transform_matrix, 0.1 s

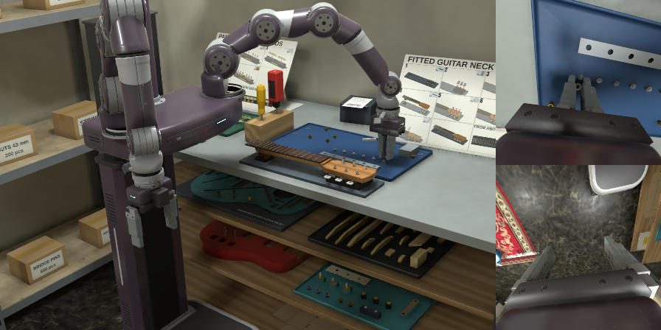R 301 -337 87, 0 0 -100, 0 100 0, 94. L 457 477 34, 0 0 -100, -100 3 0, 15. Base. Camera 1285 -1154 767, -60 70 -39, 77 63 -5
right matrix: -1.000 0.000 -0.002 0.301 0.000 1.000 0.000 -0.337 0.002 0.000 -1.000 0.087; gripper: 0.094
left matrix: -0.030 -1.000 0.001 0.457 -1.000 0.030 0.003 0.477 -0.003 -0.001 -1.000 0.034; gripper: 0.015
base: 0.000 0.000 0.000

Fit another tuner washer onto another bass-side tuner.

right matrix: -1.000 0.000 -0.003 0.301 0.000 1.000 0.001 -0.337 0.003 0.001 -1.000 0.087
left matrix: -0.030 -1.000 -0.002 0.453 -1.000 0.030 0.000 0.464 0.000 0.002 -1.000 0.034
